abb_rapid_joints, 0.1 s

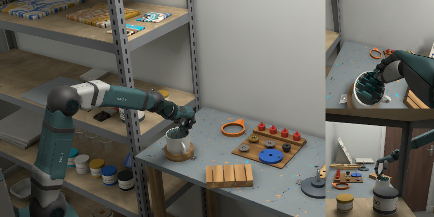R joints -13 15 103 16 28, 643 170 114, 13 33 -94, 98 -16 8, 0, tips 15 41 124, 24 54 125, 7 53 125. Torso joints 478. Base. Camera -123 -1326 1074, 37 81 -46, 88 -46 -10
MoveAbsJ [-13.5,15.3,102.8,16.4,28.5], vmax, fine, tool0;
g_MoveTo 0.0;
Set_thumb [15.3,40.7,124.2];
Set_index [23.6,53.7,125.3];
Set_middle [6.8,53.1,125.4];
Set_torso [477.8];
Set_base [0.0,0.0,0.0];

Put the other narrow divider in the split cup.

MoveAbsJ [-13.5,15.5,103.1,15.9,28.5], vmax, fine, tool0;
Set_thumb [17.1,53.0,119.8];
Set_index [22.1,48.5,123.2];
Set_middle [6.1,47.2,122.7];
